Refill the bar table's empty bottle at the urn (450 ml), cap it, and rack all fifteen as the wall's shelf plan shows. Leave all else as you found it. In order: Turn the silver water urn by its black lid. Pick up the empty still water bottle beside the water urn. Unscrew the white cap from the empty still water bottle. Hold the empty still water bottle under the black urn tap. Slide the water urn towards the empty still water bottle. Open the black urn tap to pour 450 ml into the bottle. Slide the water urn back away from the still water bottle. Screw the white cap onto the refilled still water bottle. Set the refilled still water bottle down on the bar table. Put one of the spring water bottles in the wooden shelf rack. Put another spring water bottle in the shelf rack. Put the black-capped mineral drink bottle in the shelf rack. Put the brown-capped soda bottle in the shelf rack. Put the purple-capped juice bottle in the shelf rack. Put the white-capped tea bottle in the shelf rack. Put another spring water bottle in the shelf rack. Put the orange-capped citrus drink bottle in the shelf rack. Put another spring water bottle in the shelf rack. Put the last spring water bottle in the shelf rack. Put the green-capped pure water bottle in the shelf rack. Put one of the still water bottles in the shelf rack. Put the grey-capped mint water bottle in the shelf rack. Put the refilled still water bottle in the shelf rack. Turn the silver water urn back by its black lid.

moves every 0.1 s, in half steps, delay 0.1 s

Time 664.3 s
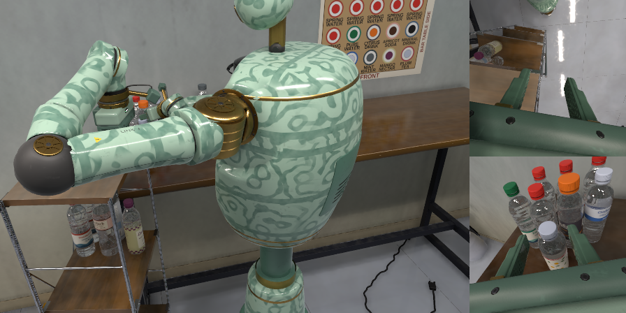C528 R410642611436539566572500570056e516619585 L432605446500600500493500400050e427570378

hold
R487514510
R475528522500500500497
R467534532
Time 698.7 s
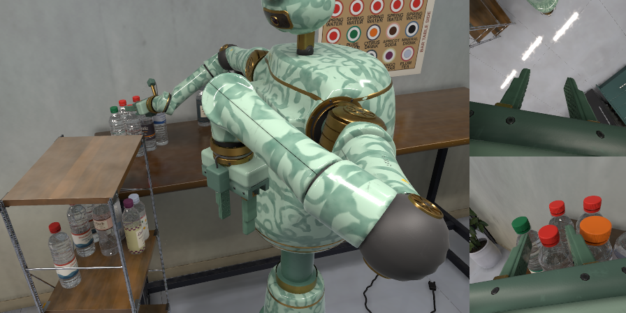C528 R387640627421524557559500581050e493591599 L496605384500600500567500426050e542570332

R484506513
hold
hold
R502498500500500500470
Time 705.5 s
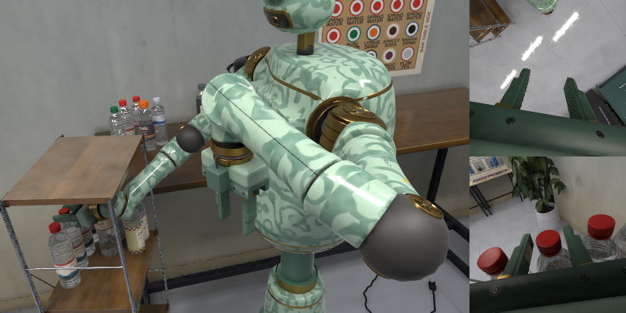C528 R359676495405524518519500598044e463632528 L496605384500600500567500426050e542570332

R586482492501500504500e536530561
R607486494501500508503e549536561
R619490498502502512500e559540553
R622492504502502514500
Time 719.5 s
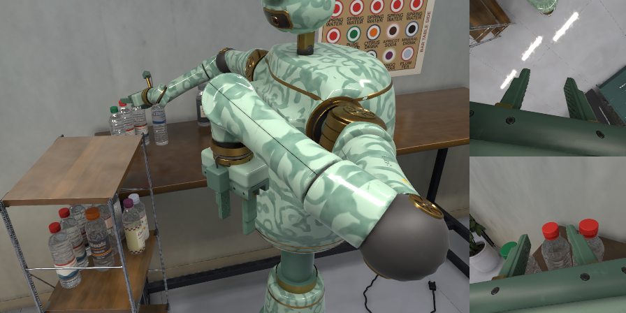C528 R384634636422524557559500581052e492590599 L496605384500600500567500426050e542570332

R487510510
R473520521500498500497
R462526529
R459528531500500500500
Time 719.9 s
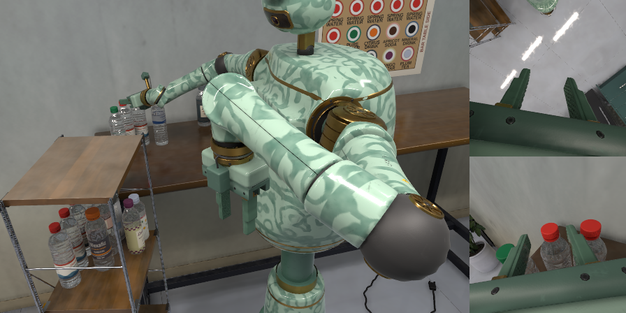C528 R380637639421524557559500581049e488598596 L496605384500600500567500426050e542570332

R462522529
R469512521
R484504511
hold
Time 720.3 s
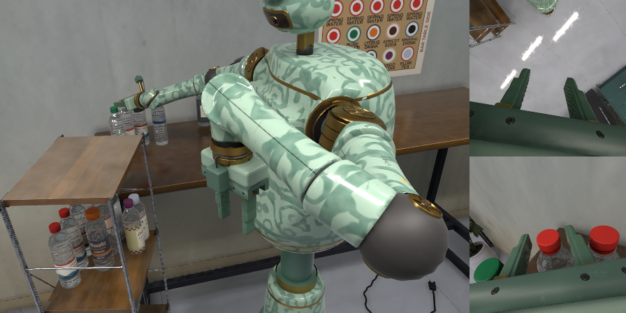C528 R373641645421524557559500581049e481605589 L496605384500600500567500426050e542570332

hold
R500500500500500500471
R500500500
hold
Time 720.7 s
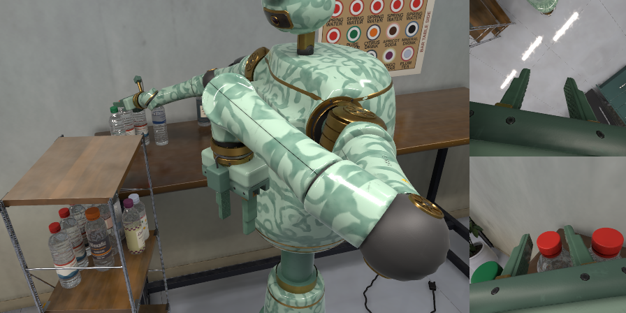C528 R372641645421524557559500581032e480605588 L496605384500600500567500426050e542570332

hold
hold
hold
R513484490
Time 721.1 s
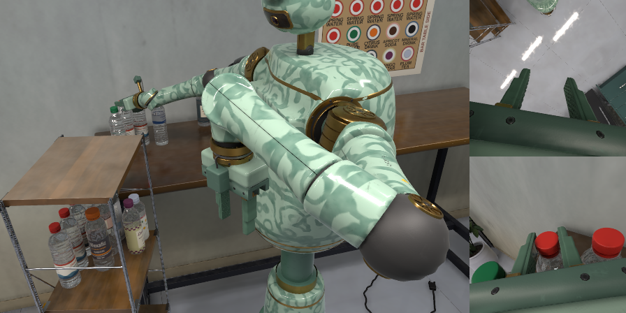C528 R372641645421524557559500581029e480605588 L496605384500600500567500426050e542570332

R530472475
R557466452500498500500e566426558
R581468428500496502500e568398556
R595472413
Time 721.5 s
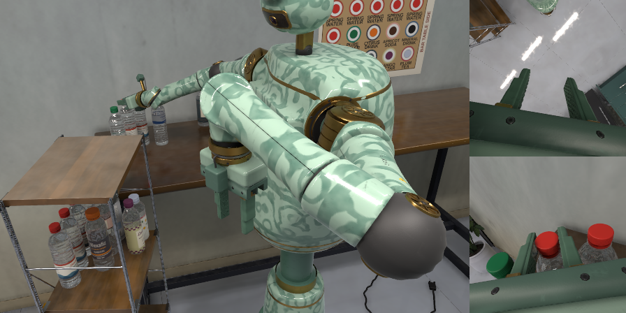C528 R381637638421524556558500581029e492591599 L496605384500600499567499426050e542570332

R592474410500496500500
R589478410500494500500
R586482409500492500500
R582484405500486500500e518436497
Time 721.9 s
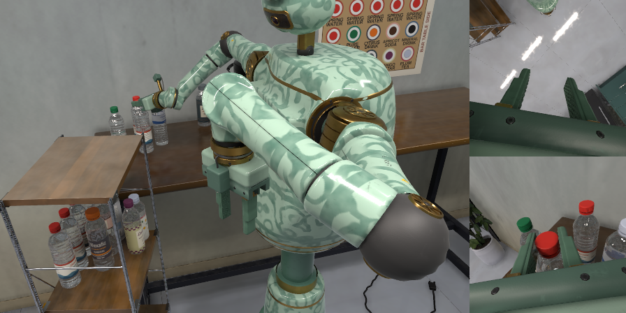C528 R400634618419525553555500584029e497569601 L496605384500600499567499426050e542570332

R575488400502480502500
R566492396500470502500
R557498389500462500500
R547502383500454500500
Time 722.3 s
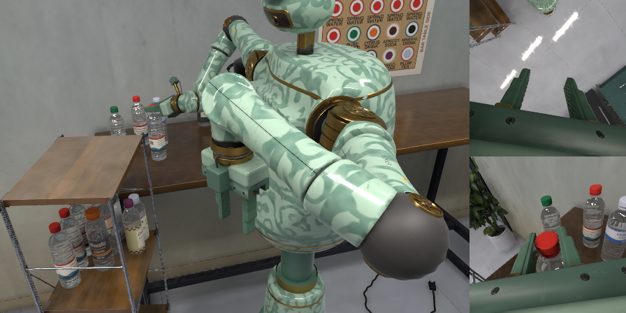C528 R415633600412525541543500590029e500562601 L496605384500600499567499426050e542570332

R540508376500446502500
R538514374500442502500
R536520372500442500500
R532530375498450500500
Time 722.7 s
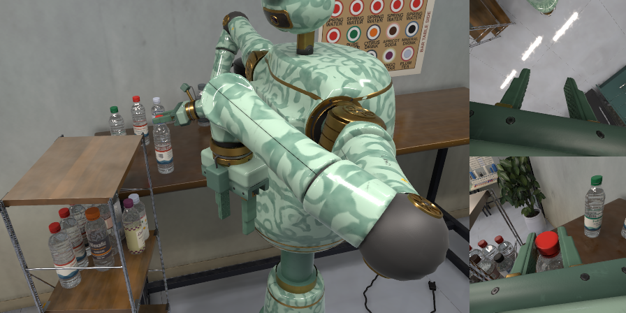C528 R425636571403525503503500600029e499561600 L496605384500600500567499426050e542570332

R531538379498464500500
R528548386
R525556393500498502500
R520568401500514502500
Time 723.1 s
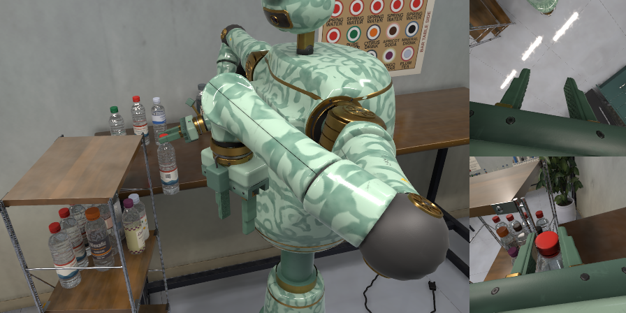C528 R431645547405525483483500598029e498582602 L496605384500600500567499426050e542570332

R517574406500526500500
R512572403500526500500
R509564395500520500500
R502550390
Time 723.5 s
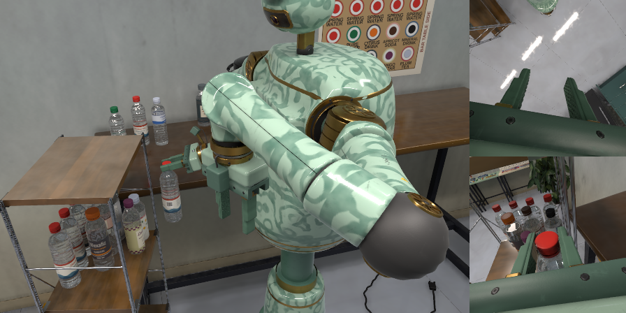C528 R434659529403524498498500600029e499613594 L496605384500600499567499426050e542570332

R497540383
R490528376498488500500
R484518369498478500500
R480512367498470500500
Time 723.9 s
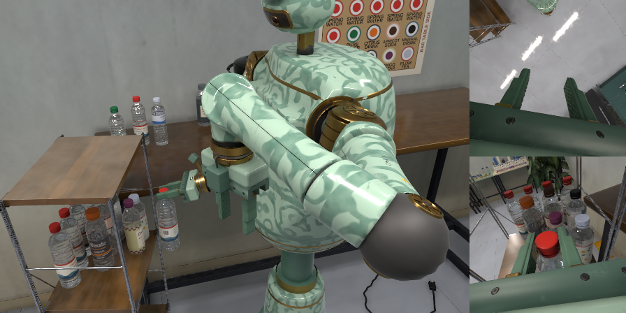C528 R433669502403524498498500600029e498640569 L496605384500600500567499426050e542570332

R478510366498468500500e446520432
R474508368500468500500
R470506377500470500500
R454506404498476498500
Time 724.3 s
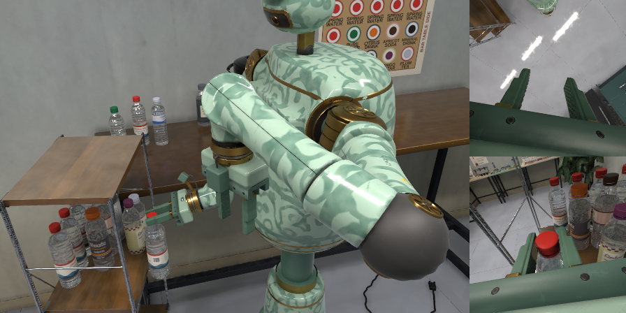C528 R427672473405524478478499597029e487644554 L496605384500600499567499426050e542570332

R435504436498482498500
R413500466500490500500
R400498486
R392496498
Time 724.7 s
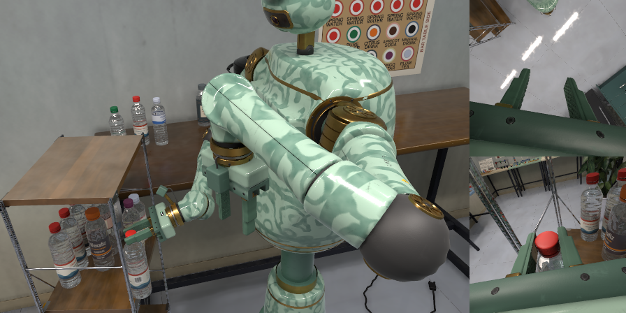C528 R412673460408524469468500595029e477641545 L496605384500600500567499426050e542570332

R394496499e447466476
R411496501
R436496503
R466496506
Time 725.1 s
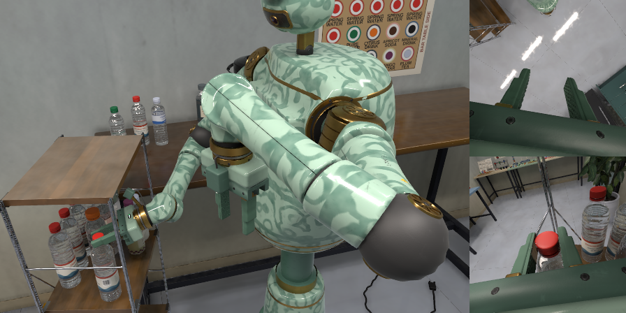C528 R392673459408524469467500595029e468635539 L496605384500600500567499426050e542570332

R489494506
hold
hold
hold
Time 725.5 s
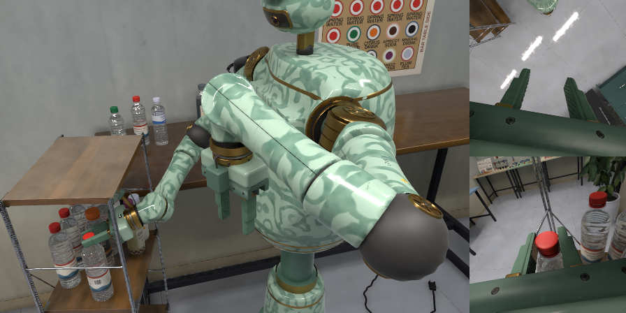C528 R389673460408524468467500595029e467635539 L496605384500600500567500426050e542570332

R469498499
R437498496
R408496495
R398498495
